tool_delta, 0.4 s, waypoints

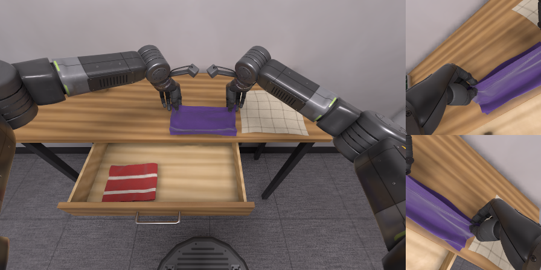R 99 472 485, -5 97 -23, -5 23 97, 0, tips 13 48 122, 17 57 126, 4 55 125, -13 49 121, -27 52 110. L -99 471 488, 5 97 -23, -5 -23 -97, 0, tips 16 -52 121, 24 -58 126, 3 -52 124, -13 -49 121, -28 -51 110. Base. Head 0 50. Camera 1379, 0 79 61, 100 0 0

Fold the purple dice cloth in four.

R504458461485501500500t506522488i503482493m501492496r500501500 L504544461515500500500t502482490i496517492m501505497r500499500l500500500 B500500500
